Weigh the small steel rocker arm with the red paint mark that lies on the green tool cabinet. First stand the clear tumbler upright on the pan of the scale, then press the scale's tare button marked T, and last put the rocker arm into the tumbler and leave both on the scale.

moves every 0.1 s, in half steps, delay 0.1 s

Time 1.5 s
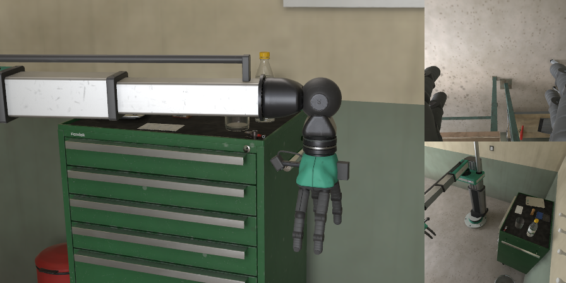C515 R548626556500600500538500592126t518426647i518574647m482574647r482426647e523565561

hold
R506500517500506494500
R517500546500512489500
R525498579498520482500
R530496602499528475500
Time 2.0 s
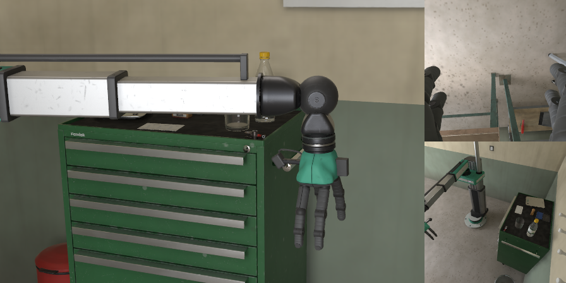C515 R550626563506600499544498590126t518426647i518574647m482574647r482426647e522565565

R530492617503532470500
R529488624508532469500
R525484625512532470500
R519482625515530470500
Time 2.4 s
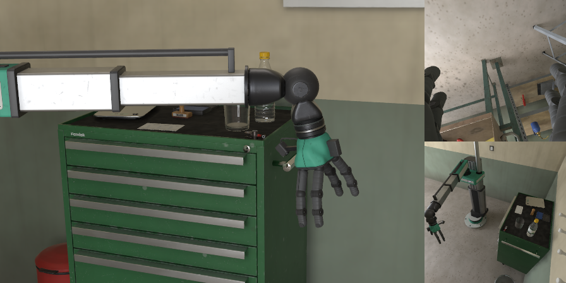C515 R558624589527596498562484577126t518426647i518574647m482574647r482426647e517565588

R513478626519530471500
R509476624522528471500
R503472624525526474500
R498472625528526474500
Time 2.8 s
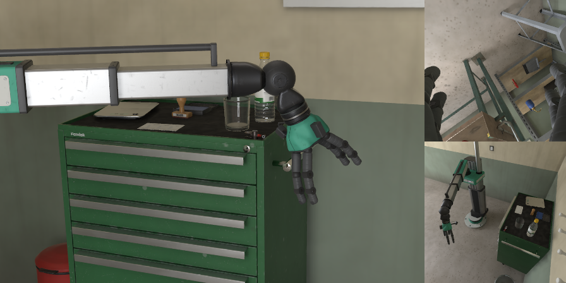C515 R561619616547588503571460557126t518426647i518574647m482574647r482426647e509565610

R494472623530524477500
R489470622532522481500
R485470623532522484500
R479470624534520485500
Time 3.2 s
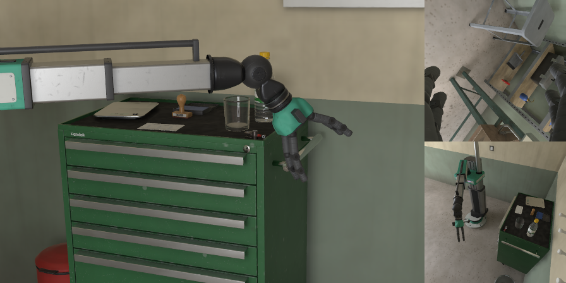C515 R561613641561579511572440535126t518426647i518574647m482574647r482426647e499565630

R475472622536518488500
R469474620539518490500
R467474620539518493500
R464476620540516496500
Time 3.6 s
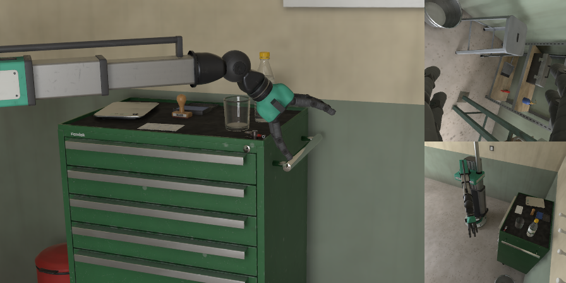C515 R556607668570569520569428506126t518426647i518574647m482574647r482426647e489565649

R459476619540514499500
R455478617540514502500
R451480616540512505500
R449482615540510507500
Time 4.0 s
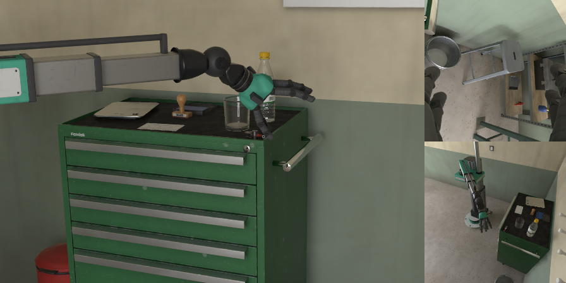C515 R546601698574559532567431473126t518426647i518574647m482574647r482426647e479565666

R445484613540510510500
R442486613540510513500
R439488611539510514500
R437488611537510516500
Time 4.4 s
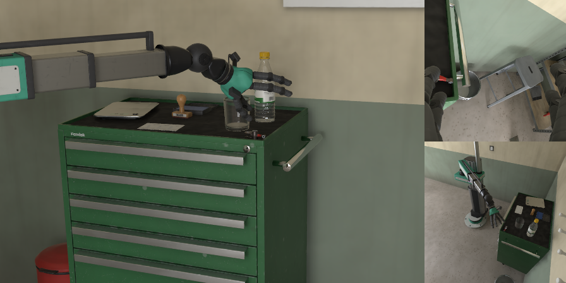C515 R534598724573554543568448448126t518426647i518574647m482574647r482426647e469565683

R432488607537510516500
R429488604537508519500
R429488601537506519500
R429488595536506520500
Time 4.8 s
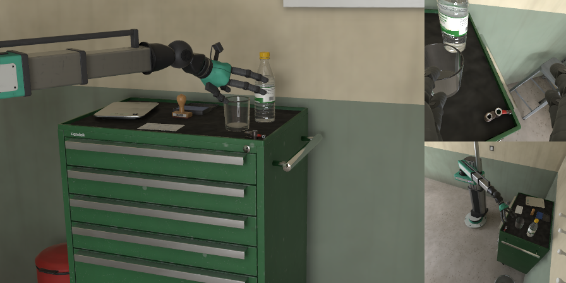C515 R519595748570549552569474432126t518426647i518574647m482574647r482426647e457565699

R433490582532506519500
R442492567524504515500
R464494543516502509500
R486496517
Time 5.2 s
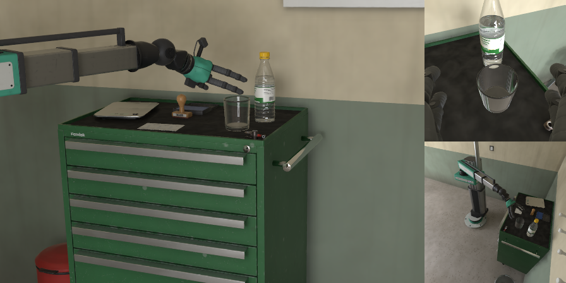C515 R506593764566546559568497426126t518426647i518574647m482574647r482426647e447565711

R497500503501500501500
R500500500
hold
Rt500501500i500499500m500499500r500501500
R509512503495500506500t500509500i500491500m500491500r500509500
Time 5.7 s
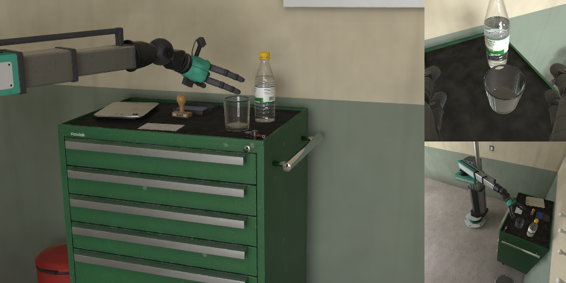C515 R505593766566546560567500426126t518426647i518574647m482574647r482426647e446565712

R519530509488500513500t500512500i500488500m500488500r500512500
R527546515482500519500t500511500i500489500m500489500r500511500
R530552515478500523500t500508499i500497499m500497499r500503499
R529554513477502525500t500504500i500496500m500496500r500504500
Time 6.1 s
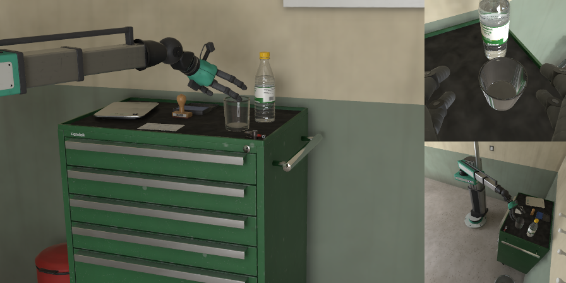C515 R509600768560558555567500426106t518439647i518561647m482561647r482439647e452565716

R526552511477502525500t500496501i500496501m500496501r500504501
R523544508478502523500t500503501i500485501m500485501r500515501
R518534504484500520500t500501500i500500499m500500499r500500499
R511522503490500513500t500508500i500492500m500492500r500508500
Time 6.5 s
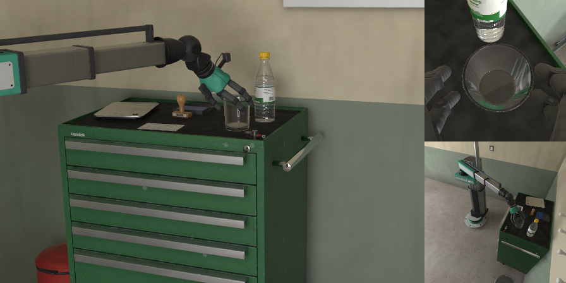C515 R514611770549576543566500425095t518441648i518553648m482553648r482447648e464565726

Rt500500499i500506499m500506499r500494499
hold
hold
Rt500501500i500500499m500500499r500500499
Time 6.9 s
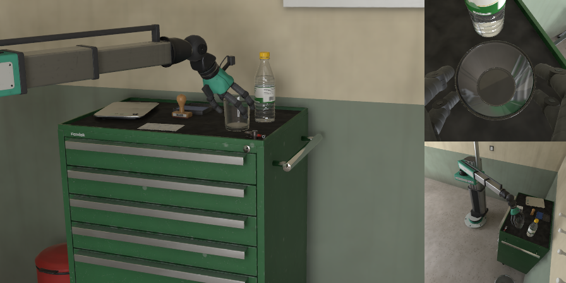C515 R515613770546579541566500425097t518443647i518556647m482556647r482444647e468565728

Rt500508500i500495500m500495500r500505500
hold
Rt500504500i500494500m500494500r500506500
Ri500495500m500495500r500505500
Ri500495500m500495500r500505500
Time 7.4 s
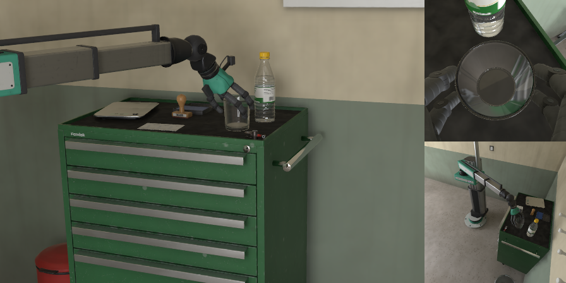C515 R515613770546579541566500425086t518450647i518552647m482552647r482448647e468565728

Rt500501500i500495500m500495500r500505500
Rt500503500i500495500m500495500r500505500
R500500500499500501500t500504500i500495500m500495500r500505500
Rt500504500i500495500m500495500r500505500
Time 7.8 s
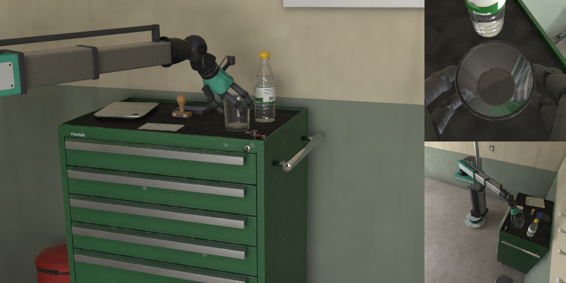C515 R515613770546579541566500425080t518450647i518546646m482546646r482454646e468565728

Rt500504500i500495500m500495500r500505500
Rt500503500i500500501m500495500r500505500
Rt500504500i500501500m500495500r500505500
Rt500499500m500495500r500500501
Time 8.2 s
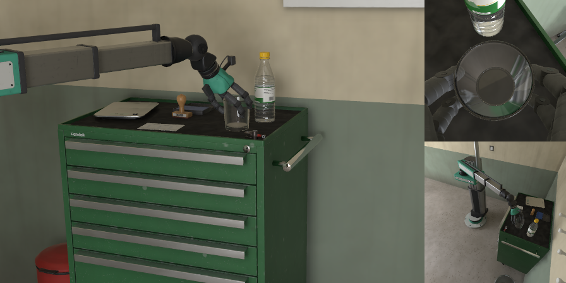C515 R515613770546579541566500425073t518455647i518543647m482540646r482459646e468565728

Rt500504500i500493500m500494500r500506500
Rt500511499i500483498m500484498r500516498
Rt500519498i500474496m500475495r500527495
Rt500519497i500473495m500474494r500527494
Rm500474494
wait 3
R500488500e499490499
R500472500e499474499
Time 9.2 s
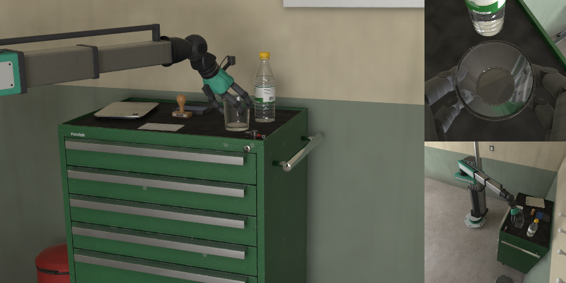C515 R515613770546579541566500425068t519458646i518542647m482538646r482462647e468565728

R500458500e499462499
R499456499e499460499
R500468500e499470499
Re499488499
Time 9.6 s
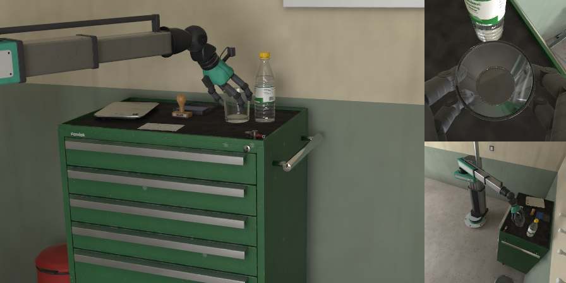C515 R515606770546579541566500425068t519458646i518542647m482538647r482462647e468557728

hold
hold
hold
R494498500
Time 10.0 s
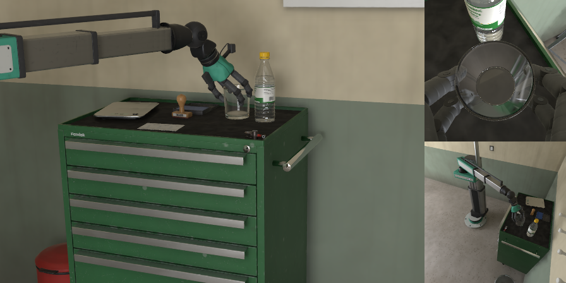C515 R515604770546579541566500425068t519458646i518542647m482538647r482462647e468556728

R476498508501498499500
R452498518500494500500
R427500527500492500500
R410500534500490500500
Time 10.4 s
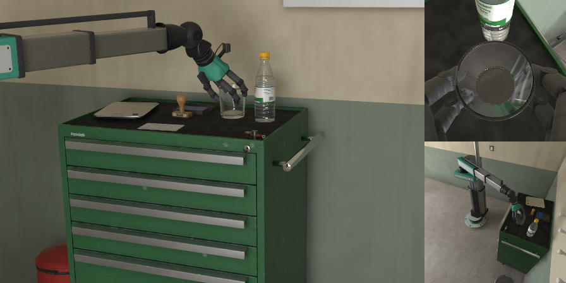C515 R510604772545579542568500427068t519458646i518542647m482538647r482462647e464556729

R406500532500490500500
R403500532500490500500
R403500532500488500500
R405500534500488500500
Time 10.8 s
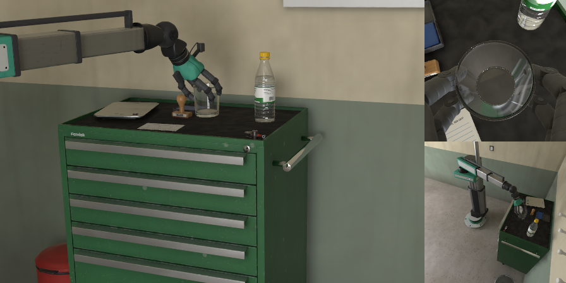C515 R489604780542579545573500432068t519458646i518542647m482538647r482462647e447556734

R408500539500488500500
R409500546500488500500
R415500552500488500500
R418498557501488501500
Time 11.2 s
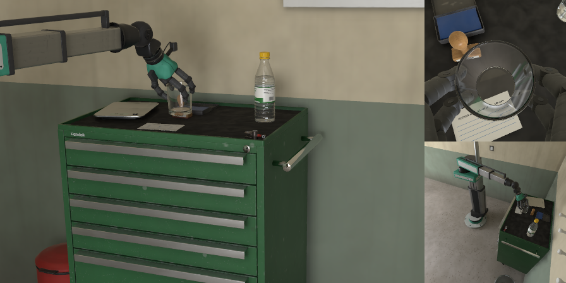C515 R471604787538579548578500438068t519458646i518542647m482538647r482462647e430556739

R423500564501486501500
R428500570500486500500
R434500575500488500500
R437498578500490500500
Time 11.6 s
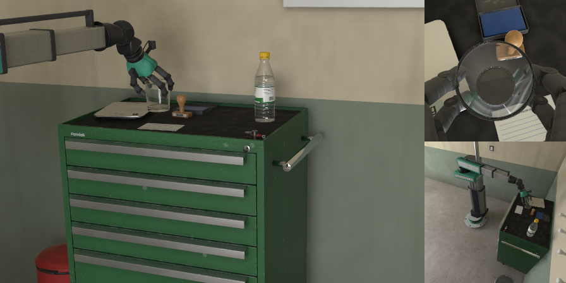C515 R454604801533579551584500446068t519458646i518542647m482538647r482462647e418556750

R439498580501490501500
R440498581501488501500
R441500577500488500500
R443500569500490500500
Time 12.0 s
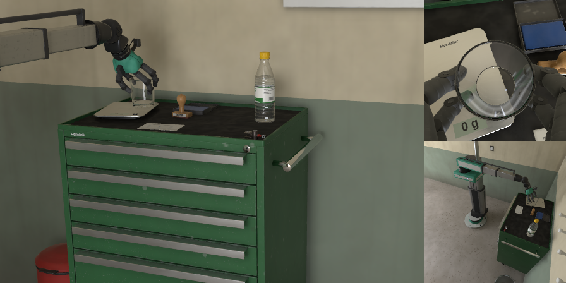C515 R438604821528579554589500454068t519458646i518542647m482538647r482462647e409556765

R452498557500492500500
R464498541501494499500
R481498520
R492500506501498501500
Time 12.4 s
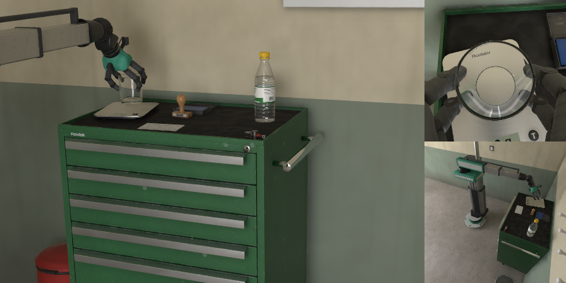C515 R429604833525579556591500459068t519458646i518542647m482538647r482462647e402556777

hold
R501500499
hold
hold
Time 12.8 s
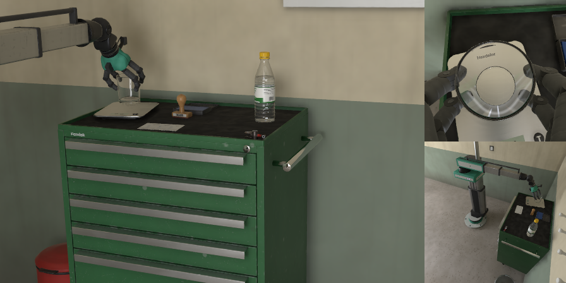C515 R427604835524579556592500460068t519458646i518542647m482538647r482462647e402556777

hold
R499504499
R499506499
R500506500
R501506499
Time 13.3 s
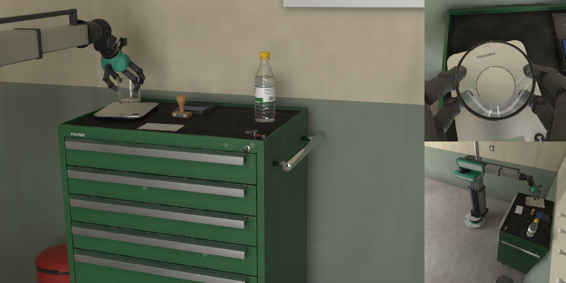C515 R427605835524579556592500460068t519458646i518542647m482538647r482462647e402556777

R501508499
R500510500
R500508500
R499508499e497510500
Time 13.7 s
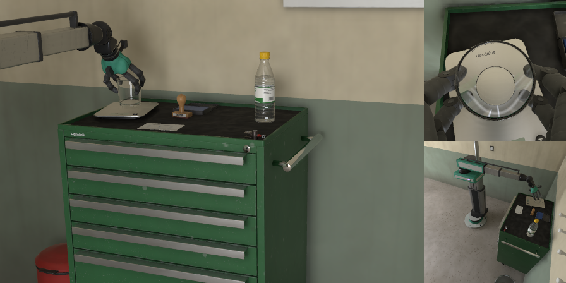C515 R427607835524579556592500460068t519458646i518542647m482538647r482462647e402558777

R499508499e497510500
R500508500e499510501
R500508500e499510501
R499508499e499508501
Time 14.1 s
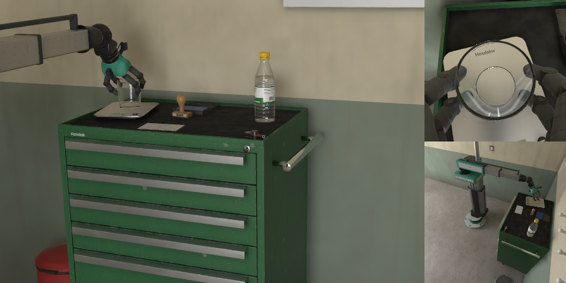C515 R427609835525579556592500460068t519458646i518542647m482538647r482462647e402560777

R500498500e499498499
hold
hold
hold
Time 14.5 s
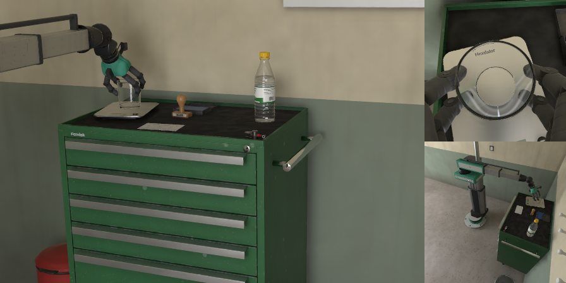C515 R427609835525579556592500460068t519458646i518542647m482538646r482462646e402560777

hold
Rt500509499i500485498m500485497r500514497
Rt500501500i500498500m500498500r500501500
Rt500499500i500501500m500501500r500499500
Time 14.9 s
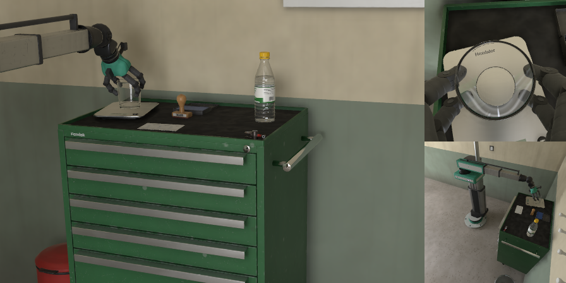C515 R427609835525579556592500460068t519458646i518542647m482538646r482462646e402560777

Rt500498500i500502500m500502500r500498500
Rt500497500i500503500m500503500r500497500
Rt500494500i500507500m500509500r500490500
Rt500487500i500513500m500516500r500483500
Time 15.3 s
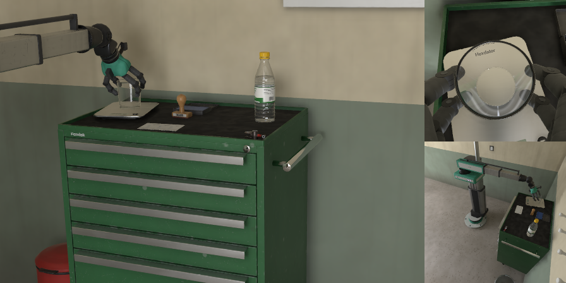C515 R427609835525579556592500460074t519455646i518545647m482541646r482459646e402560777

Rt500491500i500509500m500513500r500487500
hold
hold
hold
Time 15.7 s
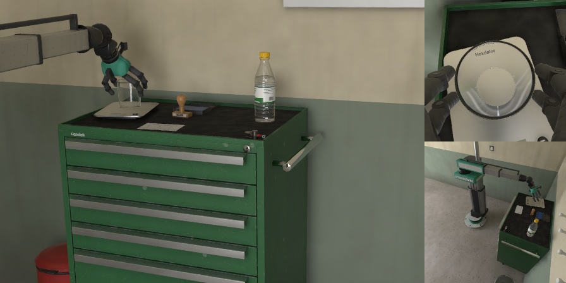C515 R427609835524579557592500460095t519444647i518555647m482555647r482445647e402560777

hold
R497500492
R489500473
R480500454
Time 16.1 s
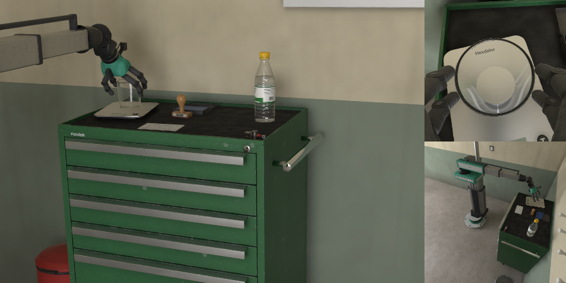C515 R427609834524579556592500460095t519444647i518555647m482556647r482444647e401560777

R473500436
R481500427
R508500428
R531502438
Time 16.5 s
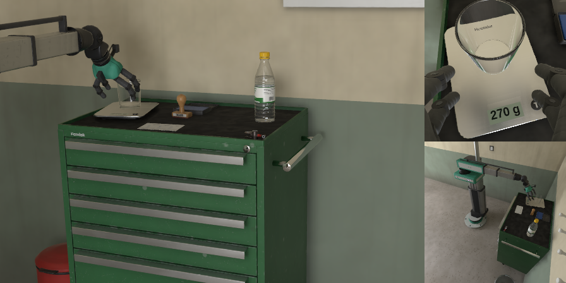C515 R422609821525579557592500460095t519444647i518555647m482556647r482444647e397560764

R543502455
R536500474
R518500490
hold
